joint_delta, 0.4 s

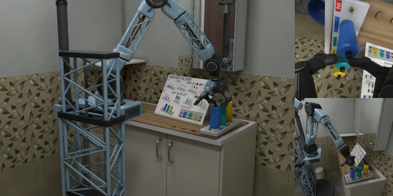R joints 52 24 2 119 -141 -31 2, 525 -409 1035, 40 5 -92, -9 100 2, 24, tips 0 -27 158, 30 125 157, 0 20 150, -30 123 159. Torso joints 546. Base. Camera -1357 -1177 1493, 81 54 -20, 55 -83 0

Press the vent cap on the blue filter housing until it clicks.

R507502504504512513481515t500500500i500500501m500513520r500502498 T498 B500500499
